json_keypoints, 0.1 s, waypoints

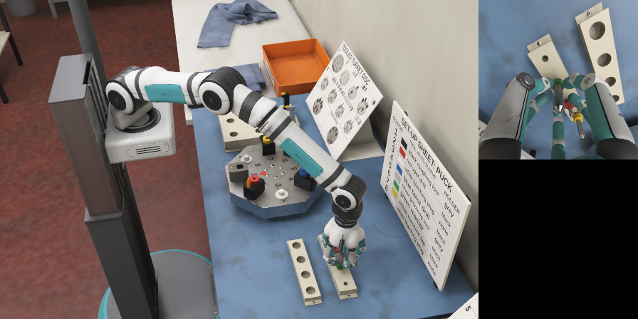R 588 -458 76, -1 1 -100, -17 99 1, 34, tips 0 -25 147, 24 -8 146, 15 20 147, -15 20 147, -24 -8 147. Base. Camera 245 -1310 1192, 7 77 -64, 99 -15 -6
{"arm": {"points": [589.5, -458.6, 195.6, 592.8, -484.2, 75.4, 583.8, -431.0, 75.9], "thumb": [0.0, -24.9, 146.7], "index": [24.1, -7.6, 146.3], "middle": [14.7, 20.3, 146.7], "ring": [-14.6, 20.3, 146.8], "little": [-23.5, -7.8, 147.0]}, "base": [0.0, 0.0, 0.000]}

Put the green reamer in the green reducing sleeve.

{"arm": {"points": [589.0, -457.2, 167.2, 592.9, -483.8, 47.1, 583.8, -429.9, 47.4], "thumb": [0.0, -25.0, 146.0], "index": [24.2, -7.6, 146.4], "middle": [14.9, 20.9, 146.2], "ring": [-14.4, 20.2, 146.8], "little": [-23.4, -7.8, 147.0]}, "base": [-0.2, -0.5, 0.000]}
